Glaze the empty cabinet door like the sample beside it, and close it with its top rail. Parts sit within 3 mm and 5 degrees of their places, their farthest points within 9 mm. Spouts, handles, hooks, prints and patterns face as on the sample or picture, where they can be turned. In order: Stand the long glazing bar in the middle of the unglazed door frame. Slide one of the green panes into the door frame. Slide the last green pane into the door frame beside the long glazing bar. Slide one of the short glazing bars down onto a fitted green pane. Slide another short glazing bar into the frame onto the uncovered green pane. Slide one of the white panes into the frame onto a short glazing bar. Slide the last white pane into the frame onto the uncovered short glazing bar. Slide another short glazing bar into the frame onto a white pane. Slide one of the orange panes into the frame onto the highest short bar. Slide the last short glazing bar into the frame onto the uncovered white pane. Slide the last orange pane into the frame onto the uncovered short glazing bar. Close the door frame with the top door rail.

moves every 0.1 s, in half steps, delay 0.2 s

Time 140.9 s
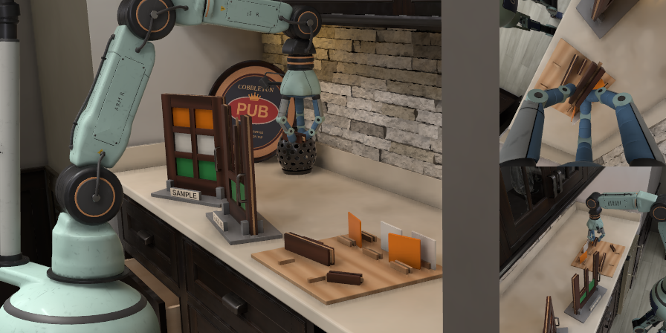C512 R523581710496600499586504550012t500480646i506509642m494509642e448512675

R440452572500516502500
R437462578500516502500
R434474579500516502500
R435488577501514504500
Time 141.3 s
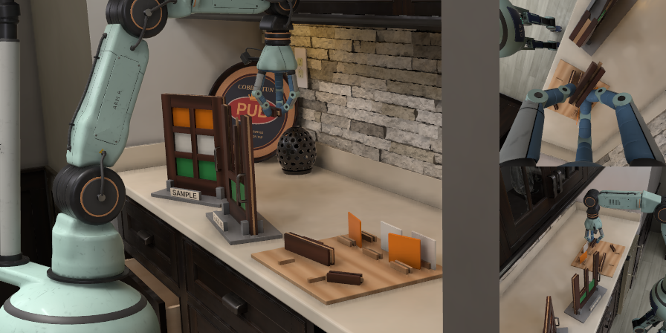C512 R511569725495600499592505539012t500480646i506509642m494509642e442510677

R440500570501514502500
R451510559500512502500
R462514547500508502500
R480510526501504502500t500518491i492489493
